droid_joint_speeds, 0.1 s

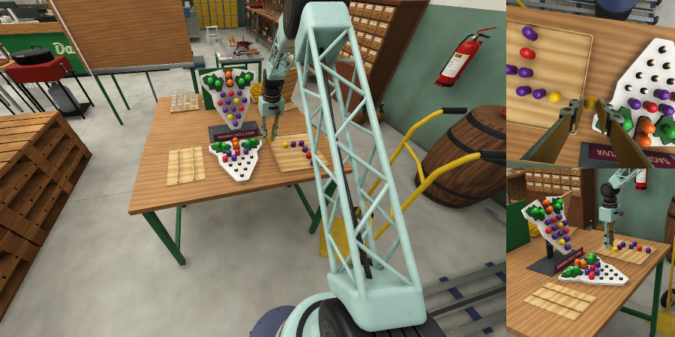R joints 7 52 80 -1 47 -7, 946 -119 930, 1 -1 -100, 0 100 -1, 33. Torso joints 158. Camera 59 191 1591, 69 -17 -70, -23 -97 0

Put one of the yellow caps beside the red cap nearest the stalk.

[-0.24, -0.10, 0.23, 0.00, -0.13, 0.24, 1.00, 0.000]
